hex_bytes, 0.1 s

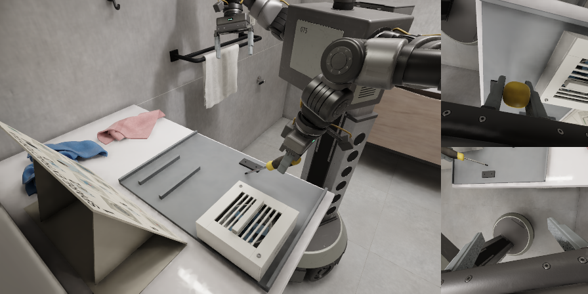R 48 254 919, 4 90 -43, -92 20 35, 110. L 169 413 493, -20 97 17, -63 1 -78, 32. Base. Camera 527, 0 59 81, 100 0 0

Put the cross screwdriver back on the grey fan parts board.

80080080080080080000087B7FF87B8048727FFBB9800800800
